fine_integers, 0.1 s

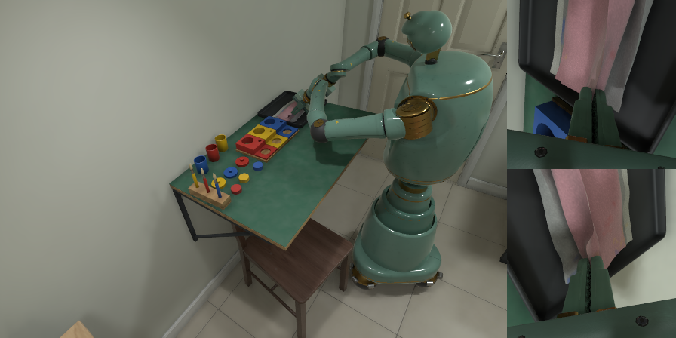R 584 -199 1007, 63 -7 -78, 77 -9 63, 2. L 610 -5 1007, 63 -8 -77, -77 9 -64, 2. Base. Camera 36 1199 1782, 45 -61 -65, -85 -51 -12
58423,-19894,100670,19177,17035,6069,237,61010,-535,100668,-17239,19437,-7010,247,0,0,0

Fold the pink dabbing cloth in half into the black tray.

57480,-19787,99704,19114,17010,6115,57,59973,-418,99707,-17227,19428,-7012,0,2,0,-1
